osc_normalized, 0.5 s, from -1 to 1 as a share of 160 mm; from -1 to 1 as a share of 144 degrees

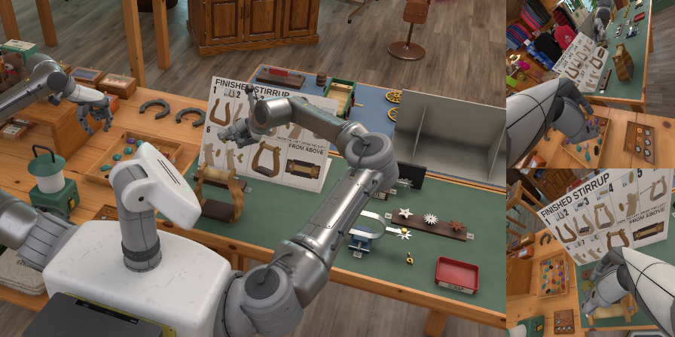R 681 100 236, -19 83 -52, 78 -20 -60, 10, tips 17 32 123, 18 69 124, 7 48 68, -12 47 60. L 569 441 253, 0 0 -100, -71 71 0, 13, tips 15 -30 134, 16 -72 135, 7 -47 80, -11 -44 71. Base. Camera -523 -393 1183, 74 24 -63, 34 -94 3

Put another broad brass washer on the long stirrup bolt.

[-0.200, -0.341, 0.029, 0.088, 0.070, -0.088, 1.00, 0.000, 0.000, 0.000, 0.000, 0.000, 0.000, 0.000, 0.000, 0.000, 0.000, 0.000, 0.000, 0.000, 0.000, 0.000, 0.000, 0.000, 0.000, 0.74, 0.000, 0.000, 0.000, 0.000, 0.000, 0.000, 0.000, 0.000, 0.000, 0.000, 0.000, 0.000, 0.000, 0.000, 0.000]
